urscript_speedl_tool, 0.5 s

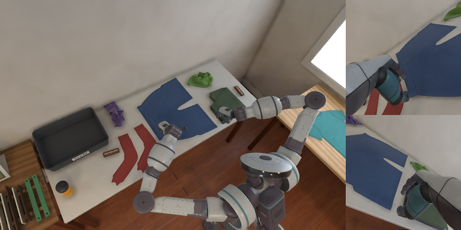R 500 1428 906, 1 100 0, -47 0 88, 40, tips 21 28 153, 30 88 155, 6 88 154. L 59 1428 759, 0 100 -1, 55 -1 -84, 41, tips 21 -27 153, 30 -88 155, 6 -88 154. Base. Camera 1546, 7 84 54, 100 -8 0

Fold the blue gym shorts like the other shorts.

speedl(in_tool([0.054, 0.013, 0.044, 0.00, -0.01, -0.19]), a=5) # right
rq_move(170) # right
set_thumb([0.000, 0.000, 0.000]) # right
set_index([0.000, 0.000, 0.000]) # right
set_middle([0.000, 0.000, 0.000]) # right
speedl(in_tool([0.012, -0.022, 0.044, 0.01, 0.00, -0.02]), a=5) # left
rq_move(168) # left
set_thumb([0.000, 0.000, 0.000]) # left
set_index([0.000, 0.000, 0.000]) # left
set_middle([0.000, 0.000, 0.000]) # left
set_base([0.000, 0.000, 0.000])
